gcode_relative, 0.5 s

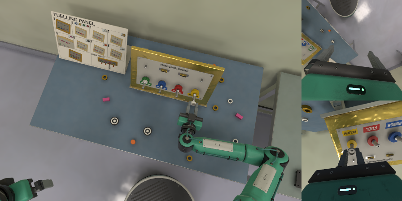R 537 -410 193, 73 -61 -31, 64 77 0, 25. L 441 238 634, 0 0 -100, 0 100 0, 110. Base. Camera 371 -102 1324, 24 -11 -97, -42 -91 0

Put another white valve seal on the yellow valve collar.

T1 G91 G1 X30.3 Y-25.4 Z-12.3 A0.0 B0.0 C0.0 S0.4
